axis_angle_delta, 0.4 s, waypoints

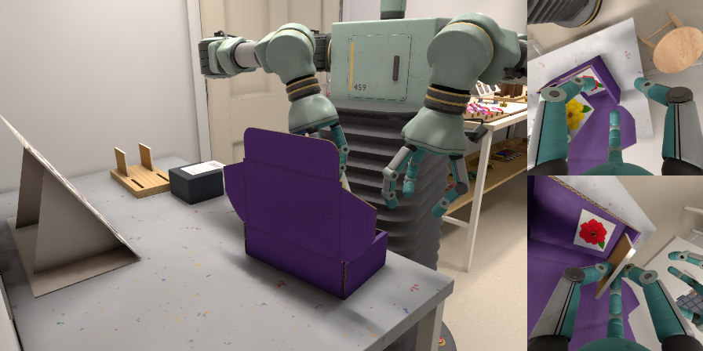R 505 92 176, 3 38 -93, 8 92 38, 2, tips 0 -12 146, 4 5 145, -7 5 143. L 492 238 163, 7 -18 -98, 4 98 -18, 64, tips 0 40 147, 35 -20 147, -35 -20 147. Base. Camera 1099 415 416, -74 -59 -33, -62 79 -3

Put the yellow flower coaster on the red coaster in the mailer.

right position: 1.2 0.9 -7.5; rotation: 1.00 -0.09 0.00 5.5; gripper: 0.2; thumb: 0.0 1.8 -1.0; index: -1.3 -1.5 -1.2; middle: 1.4 -1.0 -1.0
left position: 0.0 0.0 0.0; gripper: 6.4; thumb: 0.0 0.0 0.0; index: 0.0 0.0 0.0; middle: -0.1 0.0 0.0
base: 0.0 0.0 0.0
